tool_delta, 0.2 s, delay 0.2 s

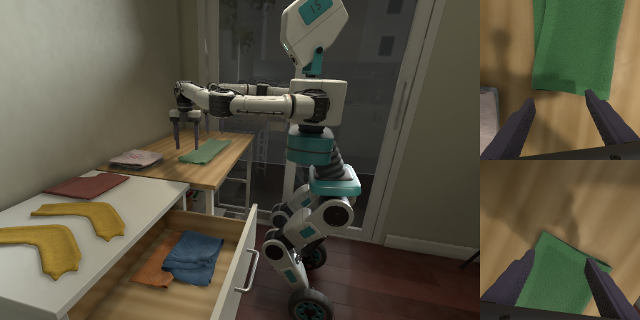R -143 336 1429, 5 100 -1, 100 -5 7, 75. L -233 321 1048, 0 100 1, 100 0 -3, 75. Base. Camera 1163, 1 34 94, 100 -3 0

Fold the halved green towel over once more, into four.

R498505500503499475493 L471515484502502475497
